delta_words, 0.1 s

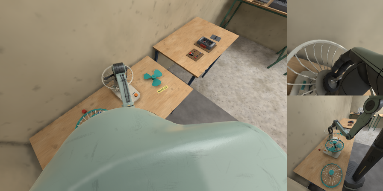R -212 733 547, 1 100 0, -39 0 92, 58, tips 19 18 148, 30 95 150, 8 94 150, -13 48 79. Base. Camera 915, 0 89 46, 100 0 0

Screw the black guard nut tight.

R down 1 away 1 ccw 17 open 1t499500500i500500500m500500500r500500501 B500500500
